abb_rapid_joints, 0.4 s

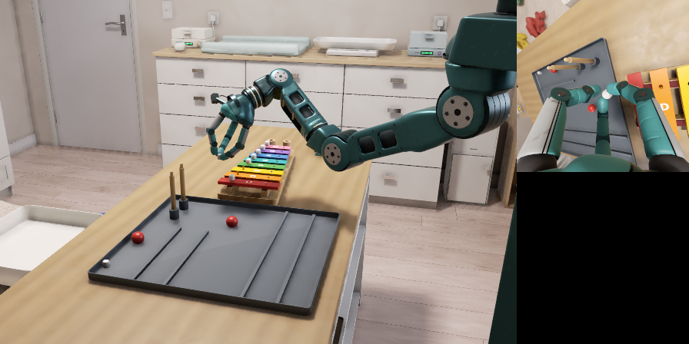R joints 1 56 70 64 -89 130, 668 156 925, 15 47 -87, -27 -83 -50, 13, tips 0 -13 150, 14 8 152, -14 8 152. Torso joints 491. Base. Camera -369 960 1366, 69 -63 -35, -67 -74 0
MoveAbsJ [1.3,56.0,70.3,64.1,-89.3,129.6], vmax, fine, tool0;
g_MoveTo 13.1;
Set_thumb [0.0,-12.5,149.8];
Set_index [13.8,8.0,152.0];
Set_middle [-13.9,8.0,151.7];
Set_torso [490.8];
Set_base [0.0,0.0,0.0];

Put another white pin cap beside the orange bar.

MoveAbsJ [8.8,58.7,55.1,67.7,-89.8,115.7], vmax, fine, tool0;
g_MoveTo 0.0;
Set_thumb [0.0,-12.6,150.2];
Set_index [6.5,3.9,148.6];
Set_middle [-6.8,4.1,148.5];
